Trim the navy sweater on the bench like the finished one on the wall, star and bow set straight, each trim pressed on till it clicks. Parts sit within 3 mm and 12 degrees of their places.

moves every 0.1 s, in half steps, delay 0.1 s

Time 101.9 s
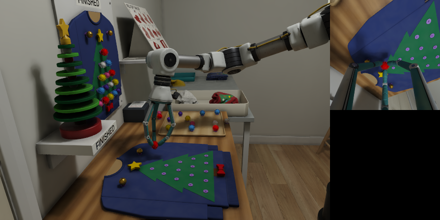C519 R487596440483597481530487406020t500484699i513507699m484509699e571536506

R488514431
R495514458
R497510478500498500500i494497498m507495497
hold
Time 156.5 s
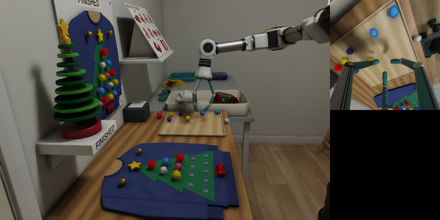C519 R539596528484597480536487407039t500474700i523513699m478513699e640519553

R534524600
R524534572
R516540541
R509534519
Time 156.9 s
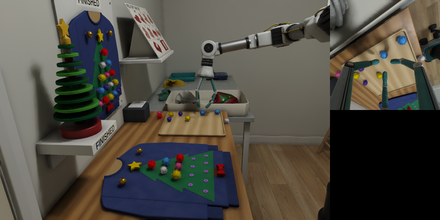C519 R545599549484597480536487408039t500474700i523513699m478513699e645516554

hold
hold
hold
hold
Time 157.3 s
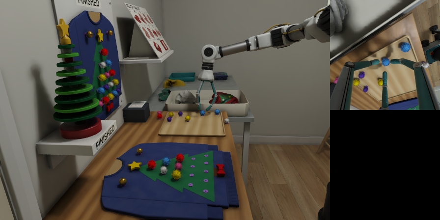C519 R546604552484597480535487407039t500474700i523513699m478513699e646517553

R502510494t500503500i498499500m502499500
R504520494t500504499i495498499m504498499
R504524494500498500500t500502500i499499500m501500500
R504516496t500504500i495497500m504498500
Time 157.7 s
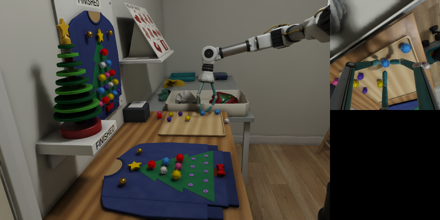C519 R547606551484597480535487407033t500477699i520512699m480511699e645517553

Ri497498501m507496501
Rt500504500i496498500m503498500
Rt500504500i496498500m503498500
Rt500504500i499500500m499500500
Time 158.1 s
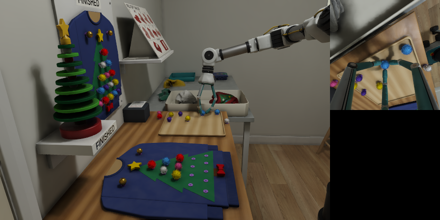C519 R547608551484597480536487408025t500480699i517510700m484509699e645518553

Rt500502499i496498499m505497499
Rt500506498i491494497m511494497
R500486496t500507497i489492495m513493495
R500462492t500506498i491494497m510495497
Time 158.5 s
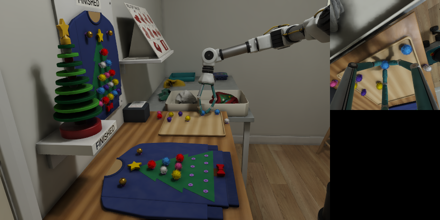C519 R547608551484597480536487408023t500482699i516509700m485509699e645518553

R496440474t500504499i493497498m507497498
R488428439
R482438405m507496498
R475458378t500505499
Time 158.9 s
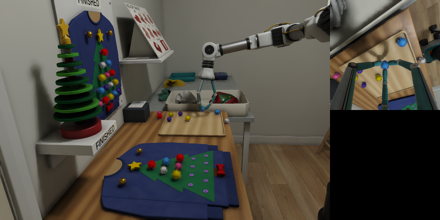C519 R546600548484597480536487408022t500482699i515509699m486508699e646516554

R472478362e468516496
R471490356
R471494354
R471496354
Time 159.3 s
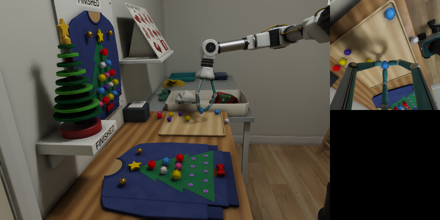C519 R542596527484597480536487408021t500482699i515509699m486508699e641518553

R471496354
R471498352
R469496352
R471498352
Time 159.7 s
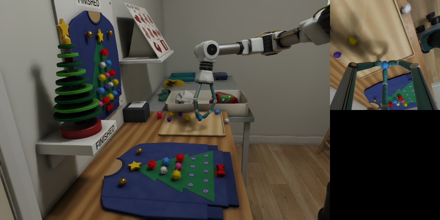C519 R536595501484597480536487408021t500483699i515509699m486508699e631525550

R471496354500502500500
R471496354
R471496354
R471498354
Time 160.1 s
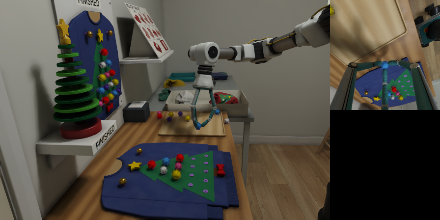C519 R531595477484597480535487407021t500483699i515509699m486508699e616533544

R471498354
R471496354500500502500e404528428
R471498352
R471496354
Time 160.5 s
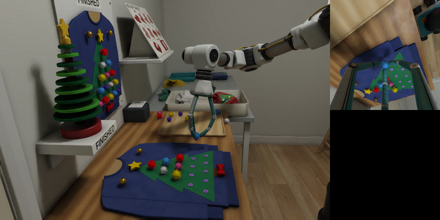C519 R525595453484597480535487407021t500483699i515509699m486508699e599539533

R471498352
R471498354
R471498354
R471498354
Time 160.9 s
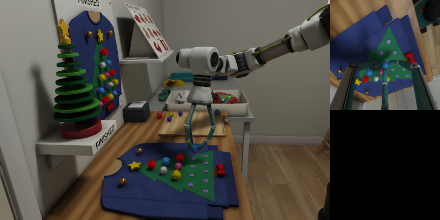C519 R520596429484597480535487407021t500483699i515509699m486508699e584543517

R474500364
R477500378
R482506405
R488514431
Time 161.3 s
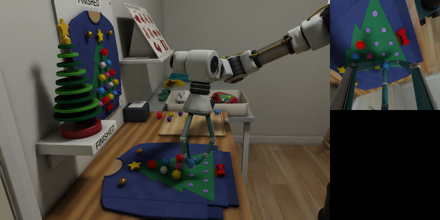C519 R516596408484597481535487407021t500483699i515509699m486508699e572544499

R492514459
R497510480
hold
hold
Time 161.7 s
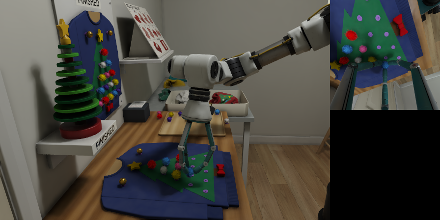C519 R514598401483597480535487407021t500483699i515509699m486508699e569545492

hold
R504518496i493495498
R506534496
R506540496
R502530496
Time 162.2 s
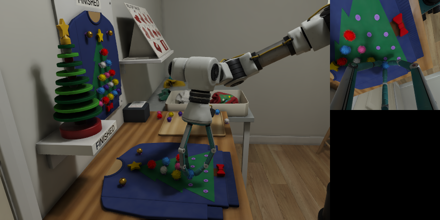C519 R514600401483597480535487407021t500483699i515508699m486508699e569547492

R502520496i493496497m507496497
R502514496
R502508498t500505498i492496497
R502506498t500506498m509495497
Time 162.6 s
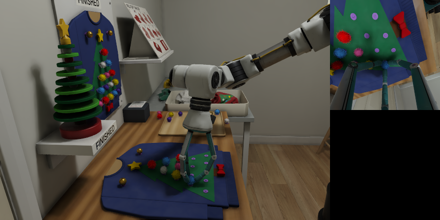C519 R515605401483597480535487407021t500482699i515508699m486508699e570549492

Rt500507498i491495497m510494497
Ri490494497m511494496
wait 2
R502510498t500512496i484491494m517490493
R502518498t500515495i480488492m522488491
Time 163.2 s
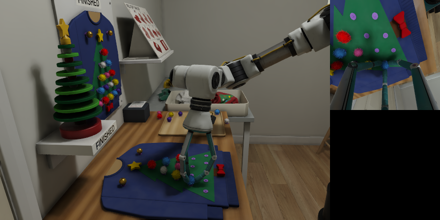C519 R515605401483596480535487407022t500482699i515509699m485508699e571549492

R502526498t500516495i479488492
R502532498t500515495
Ri479488492
hold
